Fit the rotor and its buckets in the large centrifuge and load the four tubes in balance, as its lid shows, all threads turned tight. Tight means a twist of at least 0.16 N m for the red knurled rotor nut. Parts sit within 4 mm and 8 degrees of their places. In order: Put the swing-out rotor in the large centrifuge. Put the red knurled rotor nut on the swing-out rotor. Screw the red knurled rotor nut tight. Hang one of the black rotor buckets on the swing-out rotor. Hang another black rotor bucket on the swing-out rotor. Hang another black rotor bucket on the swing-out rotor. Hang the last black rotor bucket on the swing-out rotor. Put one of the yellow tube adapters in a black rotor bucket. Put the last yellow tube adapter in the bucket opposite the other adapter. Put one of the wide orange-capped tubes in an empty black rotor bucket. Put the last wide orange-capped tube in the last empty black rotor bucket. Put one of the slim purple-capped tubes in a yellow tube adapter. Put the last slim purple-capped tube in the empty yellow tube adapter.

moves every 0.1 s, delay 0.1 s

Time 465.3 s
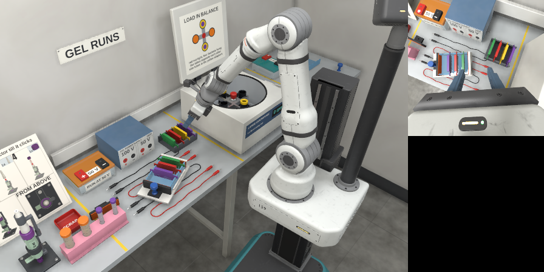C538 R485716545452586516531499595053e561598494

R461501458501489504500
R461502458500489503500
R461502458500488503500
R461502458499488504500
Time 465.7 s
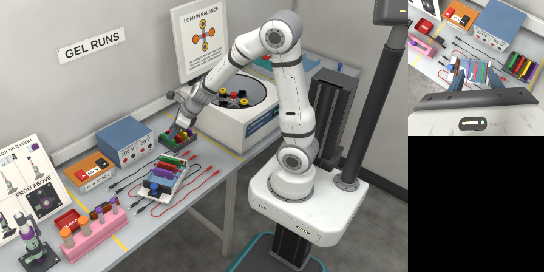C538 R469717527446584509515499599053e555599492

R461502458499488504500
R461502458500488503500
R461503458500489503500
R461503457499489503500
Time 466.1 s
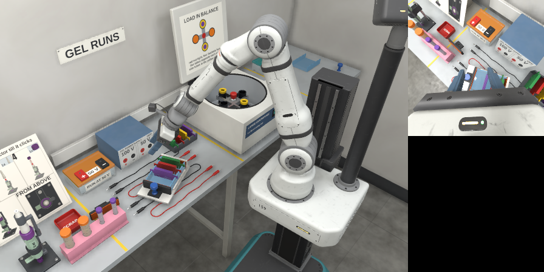C538 R452718508442581499497499600053e545602489

R461503458499488504500
R461504458499488504500
R461505458499488503500
R461505457498489503500
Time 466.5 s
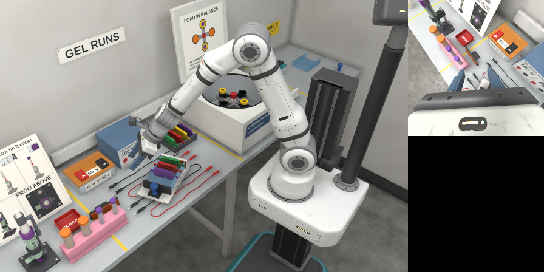C538 R436720490439578489480499598053e534606486

R462506458498489503500
R462508458498489503500
R462510459499489503500
R463513460499491503500
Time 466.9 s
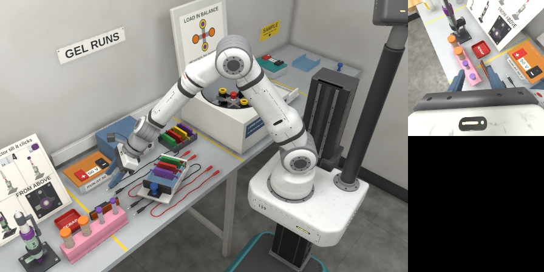C538 R420723471439576477464500593053e522614481

R464515462499493502500
R468519468499496502500
R473522475499498501500
R482519485
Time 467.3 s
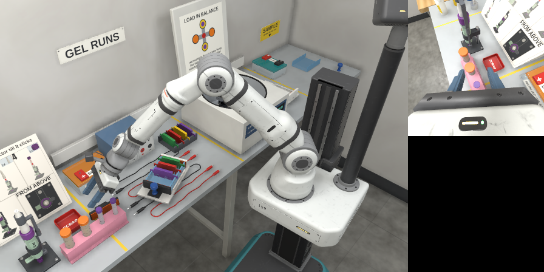C538 R404731454440574469454500589053e507627474

R489514493
R496507499
hold
R500500501
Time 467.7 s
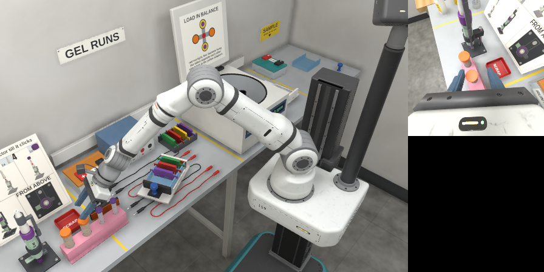C538 R400736451440574469454500589053e503631473

hold
R500500500
hold
R502501498500499500500
R505505495
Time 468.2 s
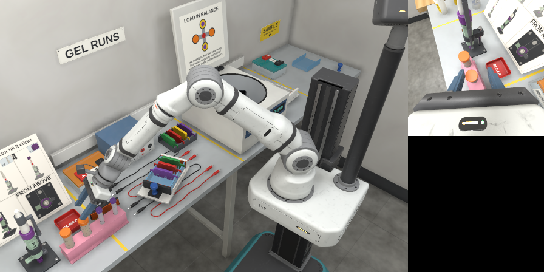C538 R400736451440573469454500589053e503631473

R505509493500500501500
R503512493
R500514494
R498514496
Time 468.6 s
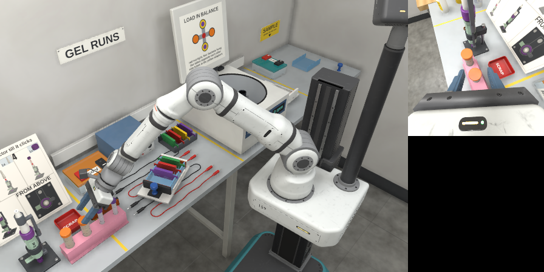C538 R401740448439573469454500589053e503632472

R497510498500500500479
R498505500
hold
hold
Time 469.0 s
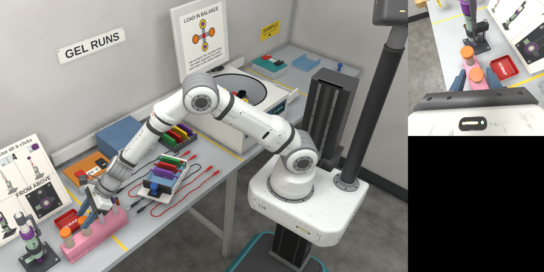C538 R400744447439573468454500589043e500635471

hold
hold
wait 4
R500492500
R500484500
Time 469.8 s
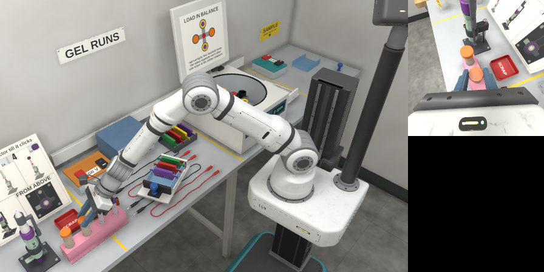C538 R400744447439573468454500589033e500635471

R500473500
R500464500
R501455502
R504450505500501500500
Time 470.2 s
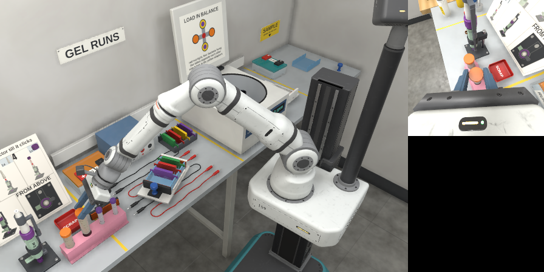C538 R400729447439573469454500589033e507626472

R508448512500503500500
R513449519500504500500
R520454526499505500500
R524460532499507500500
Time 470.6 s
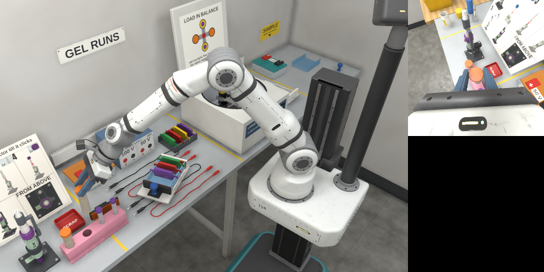C538 R405710453438573471458500591033e517617474

R528467537500508500500
R530473541501509500500
R532479543500509499500
R533484545500509499500
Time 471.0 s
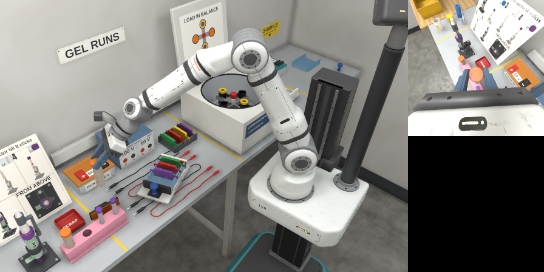C538 R417696470435573479469500595033e533607479

R533488546500509500500
R534491546500510500500
R535493546500510500500
R535495547500509499500
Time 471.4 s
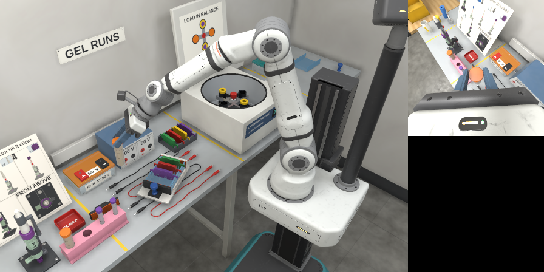C538 R432691489432573488483500598033e548600483

R534496547500509499500
R534497547501509500500
R535498547501510500500
R535499547500510499500
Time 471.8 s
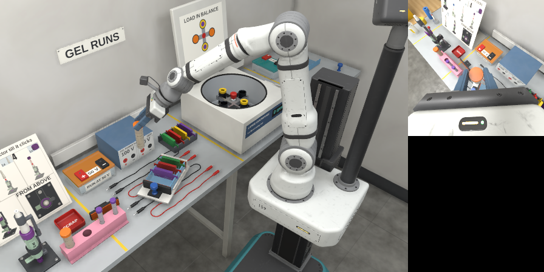C538 R449689512431573498498500600033e562597484

R535500548500509499500
R535500548500509500500
R535499547500510500500
R535499547501510499500
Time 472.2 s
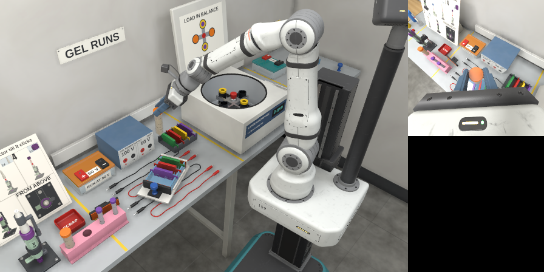C538 R462688529432573506509501600033e568596485

R535500547500509499500
R535500548500509500500
R535500548500510500500
R535500547501510500500
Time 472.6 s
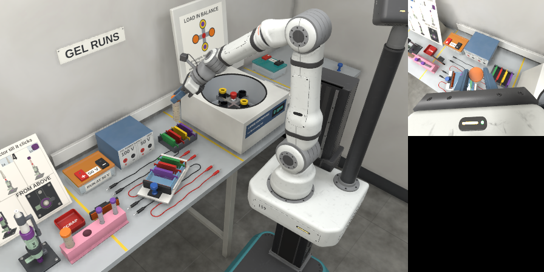C538 R477688549433573515523501597033e572595485

R534501547501509500500
R535502548500509499500
R535503548500510499500
R535503547500510500500
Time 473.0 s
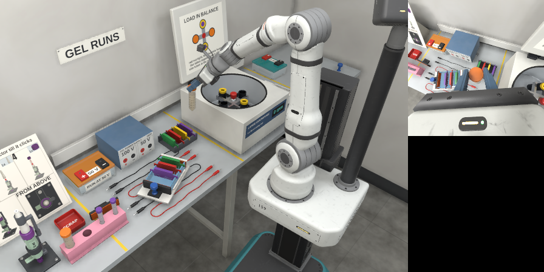C538 R493688570436573524536501593033e573596488

R535505547500510500500
R535507547500509500500
R535510547501509500500
R534512546501509499500
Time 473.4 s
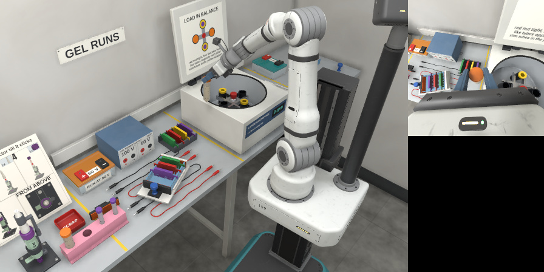C538 R508691589440573532548501588033e572597497

R533516544500507499500
R532521542500506500500
R527525535500504500500
R520527526
